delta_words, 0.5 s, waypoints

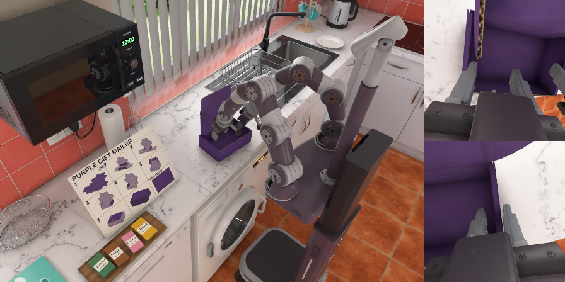R 182 1141 1335, -23 90 38, 71 -11 69, 28. L 62 1096 1209, -10 93 36, 75 -17 64, 54. Base. Camera 2137, 2 69 73, 100 -2 0

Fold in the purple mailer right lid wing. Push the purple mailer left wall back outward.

R right 23 up 35 away 42 tipnear 14 ccw 2 tipleft 3 close 28 L left 15 down 16 near 49 tipnear 13 ccw 4 tipleft 4 close 4 B500500500
